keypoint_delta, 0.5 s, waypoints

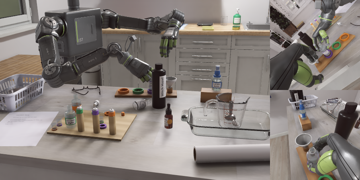R 70 432 1412, 50 78 38, 62 -2 -78, 32, tips 16 23 124, 24 69 125, 6 69 125, -10 43 56, -22 42 50. L 143 346 1541, -8 98 -19, 37 21 91, 46, tips 15 -16 124, 24 -77 125, 6 -77 125, -10 -41 66, -21 -39 60. Base. Camera 512, -1 32 95, 100 3 0

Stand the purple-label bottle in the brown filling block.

R500513500508500488490501511t501516496i498492498m500491497r500500500l500500500 L500500500499500500499500500t500499500i500500500m501500500r500500500l500501500 B500500500
